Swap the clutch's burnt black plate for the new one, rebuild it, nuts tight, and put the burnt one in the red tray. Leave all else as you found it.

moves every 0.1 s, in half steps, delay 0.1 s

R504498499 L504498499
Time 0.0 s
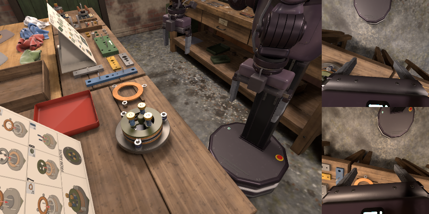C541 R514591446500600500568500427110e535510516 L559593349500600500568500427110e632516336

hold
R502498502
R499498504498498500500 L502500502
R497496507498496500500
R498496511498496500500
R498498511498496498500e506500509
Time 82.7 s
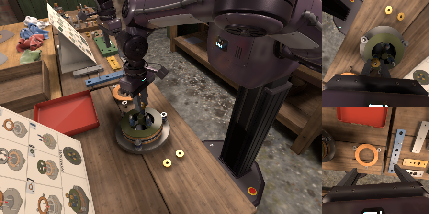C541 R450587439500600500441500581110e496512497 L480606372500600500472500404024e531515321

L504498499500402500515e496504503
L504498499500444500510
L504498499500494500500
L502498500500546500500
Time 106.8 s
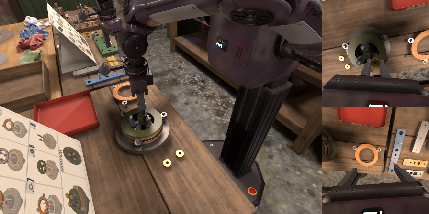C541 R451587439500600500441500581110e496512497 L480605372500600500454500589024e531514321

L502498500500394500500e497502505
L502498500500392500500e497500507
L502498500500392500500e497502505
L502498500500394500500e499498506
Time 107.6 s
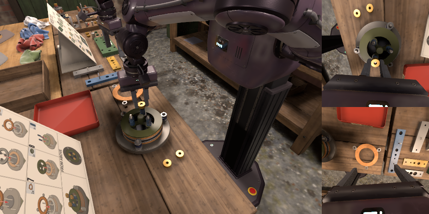C541 R450587439500600500441500581110e496512497 L480605372500600500410500456024e531514321

L504496499500392500500e498502502
L504494499500394500500e498500502
L504496499502394500500
L502498500502400500500e491518496
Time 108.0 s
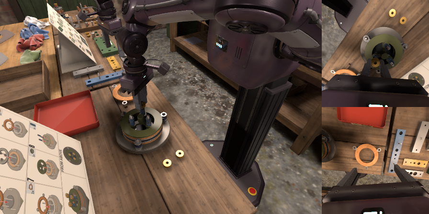C541 R451587439500600500441500581110e496512497 L480604372500600500482500402024e531515321

L502498498500438500500
L504498499
L504498499500498500500
hold
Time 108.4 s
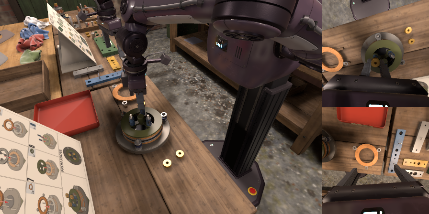C541 R451587439500600500441500581110e496512497 L480604372500600500509500400024e531516320

L504496499
L502486500e504486509
L502476498e511472512
L505470493e513474506
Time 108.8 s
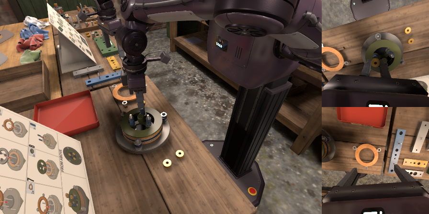C541 R450587439500600500441500581110e496512497 L480601372500600500509500400024e532513321

L508470480500502500500e515482493
L511480453500506500500e521490473
L512492428500508500500e528494458
L517498411500510500500e535496450
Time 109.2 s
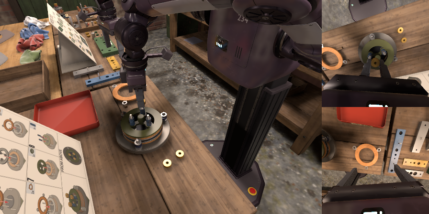C541 R451587439500600500441500581110e496512497 L481597362500600500505500400024e538509315

L519500400500510500500e540498447
L519500398500510500500e543500451
L517506401500512500500e540504455
L517524411498510500500e531512461
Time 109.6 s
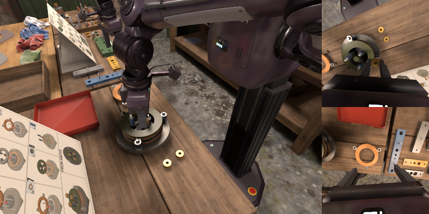C541 R451587439500600500441500581110e496512497 L485598340500600501496501400024e548509303

L514546426498510500500e518520468
L511572451500508500500e498540472
L505590475500506500500
L504596491
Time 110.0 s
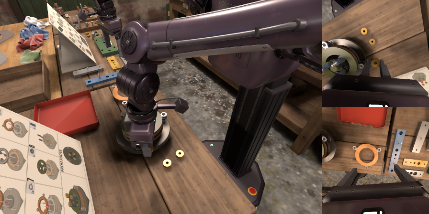C541 R451587439500600500441500581110e496512497 L487614329500600501490501400024e549517297

L504590499498504500500
L502568502
L502546500
L504530499
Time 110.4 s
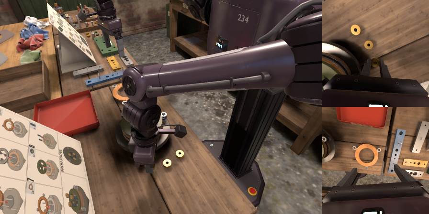C541 R450587439500600500441500581110e496512497 L487630328501600500488500401024e544526296

L504520499502500502514
L502510500
hold
hold
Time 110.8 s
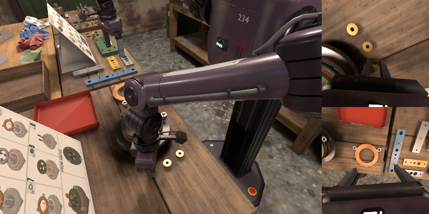C541 R451587439500600500441500581110e496512497 L487633328500600500488500401025e544528296

hold
hold
hold
hold
L504478499500508500500e502480508
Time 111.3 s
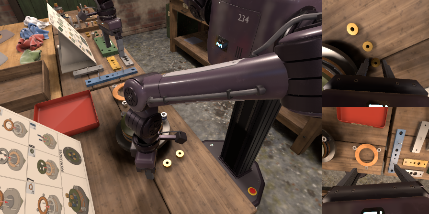C541 R451587439500600500441500581110e496512497 L487633328500600501488501401038e544528296

L502452500500516500500e508466509
L502424500500522500500
L502406502500530500500
L500400510500542500500
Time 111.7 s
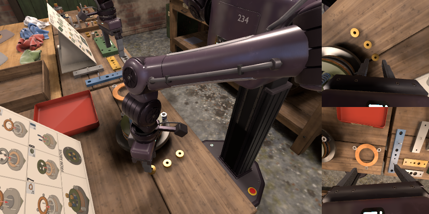C541 R451587439500600500441500581110e496512497 L486615329500600500467500406038e548518297

L499406525500554500493e510444529
L492426553500572500500e491448545
L485452578500588500500e473460558
L482476595500594500500e462472567
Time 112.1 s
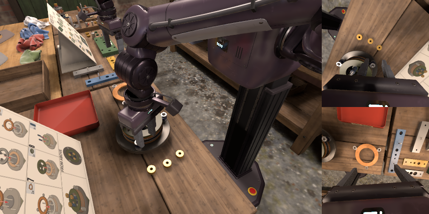C541 R451587439500600500441500581110e496512497 L484601342500600500420500440031e548507306

L483492599500594500500e457482570
L484498595500588500500e461486569
L486500584500578502500e468490564
L493506556500556502500
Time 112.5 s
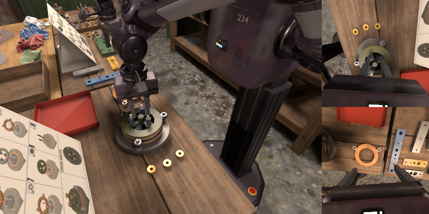C541 R450587439500600500441500581110e496512497 L480601363500600500400500500031e540503321

L496508531500532502500
L500506512
L502502502502502500500
hold
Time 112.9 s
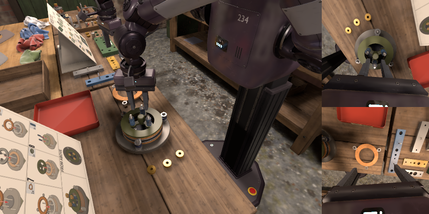C541 R451587439500600500441500581110e496512497 L479602365500600500400500509031e538503324

hold
L504516499
L504532497
L504540497
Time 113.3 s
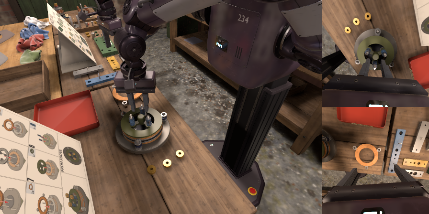C541 R451587439500600500441500581110e496512497 L479607365500600500400500509031e536505323

L502538498
L504532497
L504524499
L504512499
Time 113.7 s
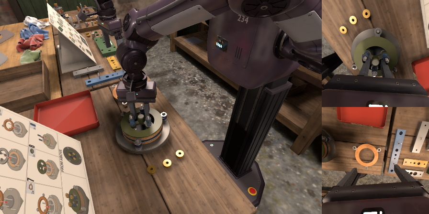C541 R450587439500600500441500581110e496512497 L479614365500600500400500509031e534509323

L502502500
hold
L504498499500500500469
hold
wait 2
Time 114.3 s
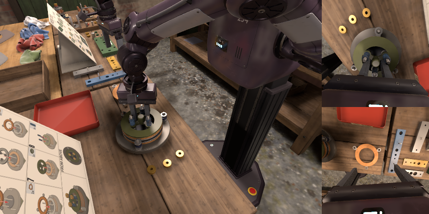C541 R450587439500600500441500581110e496512497 L479613365500600500400500509024e533509323

hold
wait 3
L502488500
L502476500
L502462500e512478508
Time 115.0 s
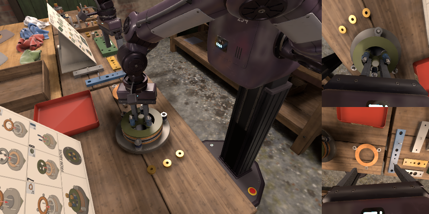C541 R450587439500600500441500581110e496512497 L479613365501600500400501509024e534509323

L504452499
L504440499
L504436497
L506450489
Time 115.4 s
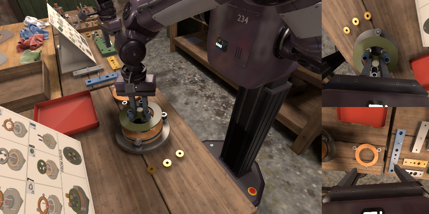C541 R450587439500600500441500581110e496512497 L479601365500600500400500509024e538503323

L508468478
L513484461
L517494444
L522498426e529494464
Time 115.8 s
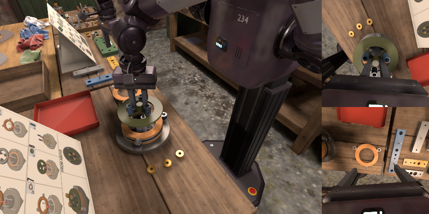C541 R450587439500600500441500581110e496512497 L481597359500600500400500509024e543501318

L526498417e537494460
L530496413e538498458
L529500411e535510452
L525508411e530524445
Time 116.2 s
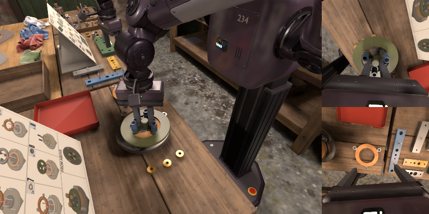C541 R451587439500600500441500581110e496512497 L487598337500600501400500509024e552501307

L524522416e523538442
L523536422e519550443
L524546428e517552450
L523552432e516552456
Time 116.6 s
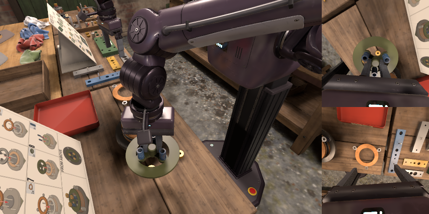C541 R450587439500600500441500581110e496512497 L492607319500600501400500509024e558511294

L522552435e515550462
L520552435e516550466
L518548439e515548471
L517540450
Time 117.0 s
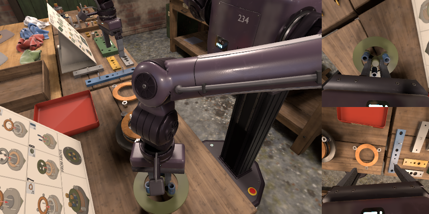C541 R451587438500600500441500581110e496512497 L495619306500600501400500509024e563523286

L513532461e509532484
L508526480e504532487
L505522493
L502516500
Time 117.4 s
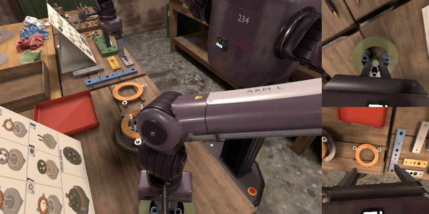C541 R451587438500600500441500581110e496512497 L497628299500600501400500509024e564529283

L502510502
L502506502
L502506502
hold
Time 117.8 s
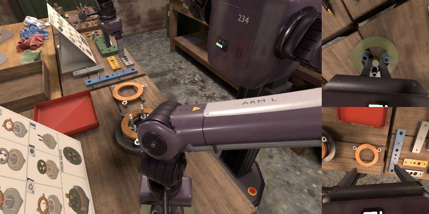C541 R451587438500600500441500581110e496512497 L498631299500600500400500509024e563530283

hold
hold
L502502502500500500514
L502502502500500500508
hold
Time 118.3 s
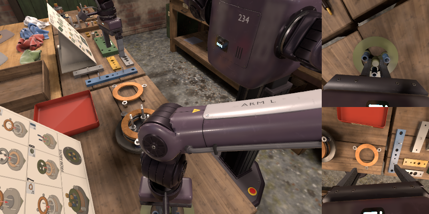C541 R451587439500600500441500581110e496512497 L498631299500600500400500509024e563531283

hold
hold
hold
hold
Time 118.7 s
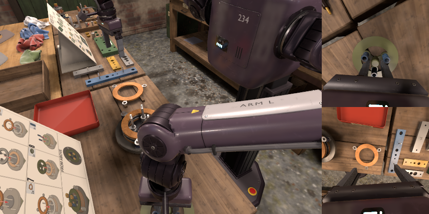C541 R451587439500600500441500581110e496512497 L498632299500600500400500509032e563531283

hold
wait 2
L502478500500504502500
L502456500500510502500
L502432502500514500500
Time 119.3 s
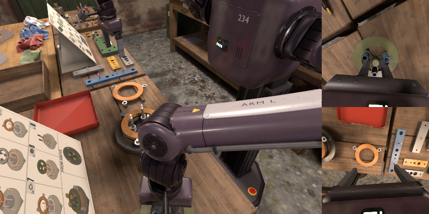C541 R450587438500600500441500581110e496512497 L497627299500600501401499513032e565529283

L503414504498518498500
L500406510500524500500e505454515
L494410524500532500500e500452520
L489428547500542500500e483460526
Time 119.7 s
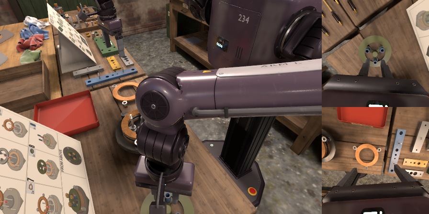C541 R451587439500600500441500581110e496512497 L497610301499600500404499528032e567519285

L483450571500550498500
L476474586500554498500
L474490593500554500500
L474498597500554500500
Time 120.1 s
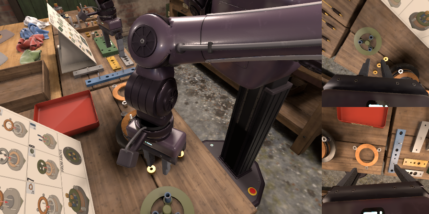C541 R451587439500600500441500581110e496512497 L492601317500600500422500562032e559514292

L476500596500556500500e444484548
L476500595502554500500e445484552
L476498593502552502500
L479502580500546502500
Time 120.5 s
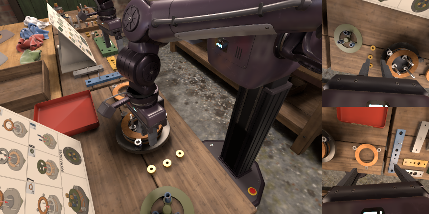C541 R450587439500600500441500581110e496512497 L485600341500600500459500591032e547510303

L485510560500534500500
L493528536502520500500
L498546513502508502500
L502548500
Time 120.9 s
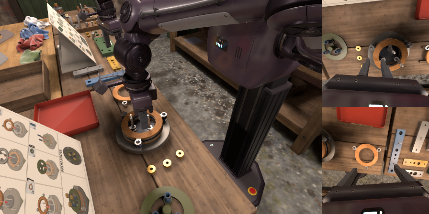C541 R450587439500600500441500581110e496512497 L483605350501600500476500597032e540513308

L502538500
L504520499500500500500
hold
L502498500
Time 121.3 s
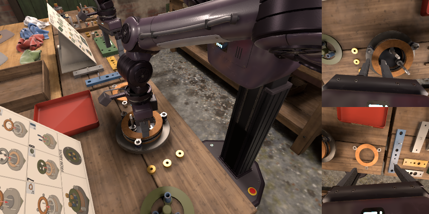C541 R450587439500600500441500581110e496512497 L483612350500600500476500597032e539515308

hold
L502502498
L504510497
L504518499
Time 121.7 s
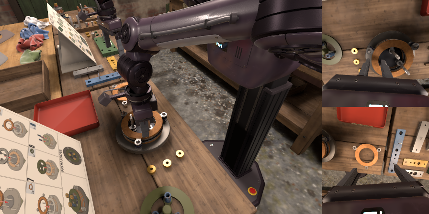C541 R451587439500600500441500581110e496512497 L482613350500600500476500597032e538516308

L502522500
L502520500
L504516499
L504514499
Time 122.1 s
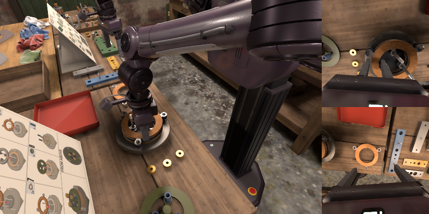C541 R450587439500600500441500581110e496512497 L482618350500600500476500597032e537519308

hold
L502502500
L502500500500500502469
Le499494506
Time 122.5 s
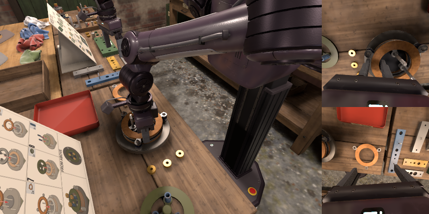C541 R450587439500600500441500581110e496512497 L482619350500600500476500597032e537519308

L504498497500500500500
hold
L502498500
hold
